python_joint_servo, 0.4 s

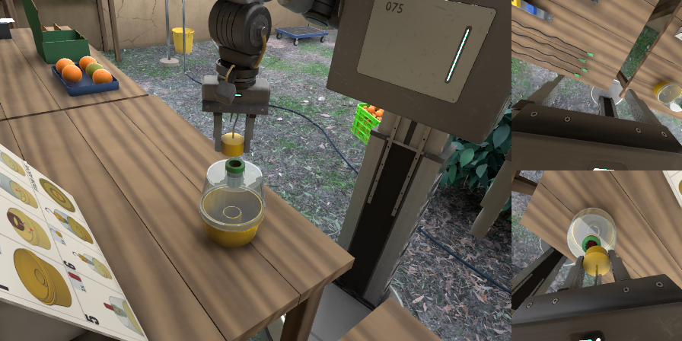R joints 113 24 -109 118 -72 14 136, 459 -161 1017, 0 0 -100, 73 -69 0, 42. L joints 134 26 -130 88 -75 39 143, 561 295 1159, 0 0 -100, 0 -100 0, 110. Torso joints 745. Base. Camera 864 226 1340, -65 -52 -56, -67 74 9
right.servo_j([1.977, 0.414, -1.901, 2.061, -1.257, 0.252, 2.382])
right.gripper.move(0.042)
left.servo_j([2.332, 0.459, -2.268, 1.536, -1.300, 0.677, 2.499])
left.gripper.move(0.110)
torso.move(0.745)
base.move(0.000, 0.000, 0.000)

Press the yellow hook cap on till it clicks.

right.servo_j([1.963, 0.372, -1.892, 2.020, -1.255, 0.251, 2.387])
right.gripper.move(0.033)
